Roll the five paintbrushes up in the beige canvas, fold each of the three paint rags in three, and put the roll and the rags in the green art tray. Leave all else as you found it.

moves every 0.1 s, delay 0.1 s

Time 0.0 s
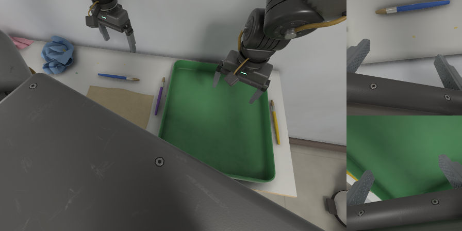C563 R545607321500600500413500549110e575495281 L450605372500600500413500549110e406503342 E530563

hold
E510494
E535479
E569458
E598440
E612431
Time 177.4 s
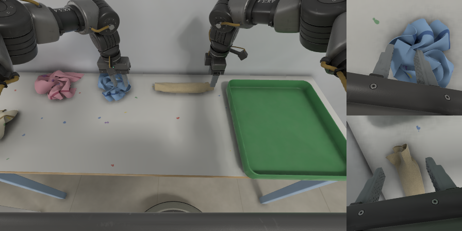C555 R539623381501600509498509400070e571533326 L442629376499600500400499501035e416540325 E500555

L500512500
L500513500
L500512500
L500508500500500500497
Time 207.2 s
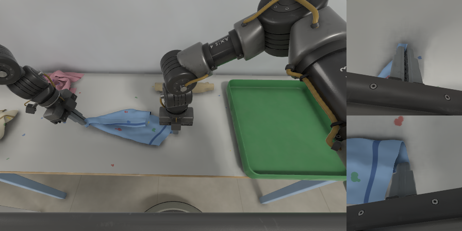C555 R501640325500600500600500498000e552536326 L414634332534594499501500600003e357541287 E500555

R502501494
R502501493
R502501493
R502501493
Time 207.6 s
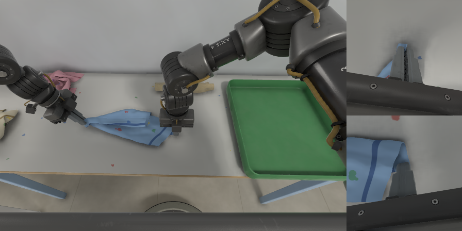C555 R501640323500600500600500498000e552536326 L414634332534594499501500600003e357541287 E500555

R502501493
R502501493
R503501492
R503501492
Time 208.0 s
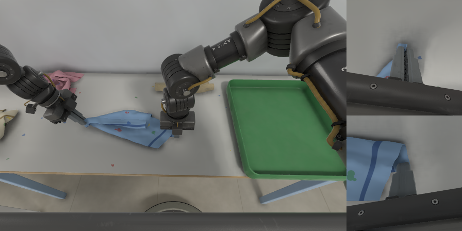C555 R502640321500600501600500498000e553536326 L414634332534594499501500600003e357541287 E500555

R502502493
R502502493
R502501493
R502501492
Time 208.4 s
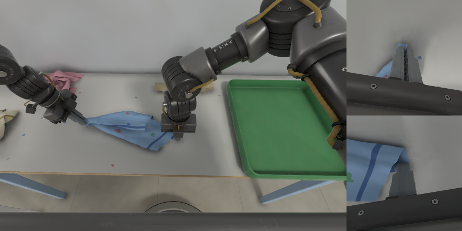C555 R503640318500600501600500498000e553536326 L414634332534594499501500600003e357541287 E500555

R502501494
R501501496
hold
hold
R499494499
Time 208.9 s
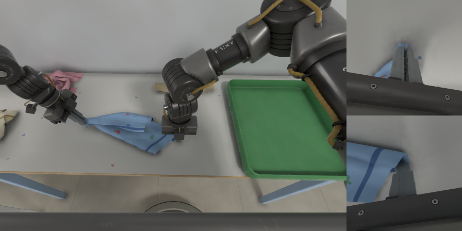C555 R503640317500600501600500498000e553536326 L414634332534594499501500600003e357541287 E500555

R498488499500500500511
R497486499
R497490500500500500520
R496493500
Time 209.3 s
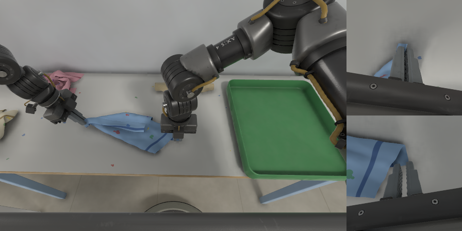C555 R503636316500600501600500498011e553533326 L414634332534594499501500600003e357541287 E500555

R496494501
hold
hold
hold
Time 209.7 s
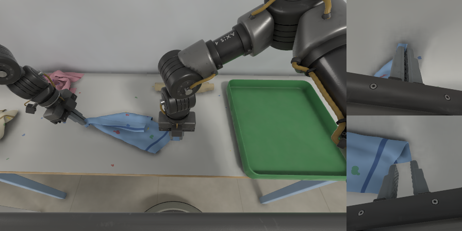C555 R501634316500600500600500498022e553531325 L414634332534594499501500600003e357541287 E500555

R500501500500493500500
R501501501500486500500 L500500500
R501501501500482500500
R501501501500482500500
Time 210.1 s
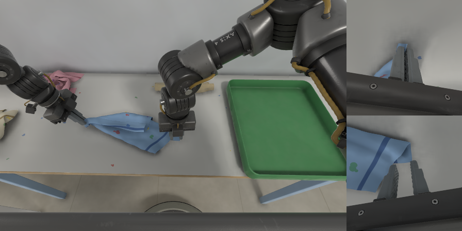C555 R502634317500600500599500513022e552531325 L414634332534594499501500600003e357541287 E500555

R501502501500482500500
R501502501500482499500
R501502501500482499500
R500501501500482500500e498495499
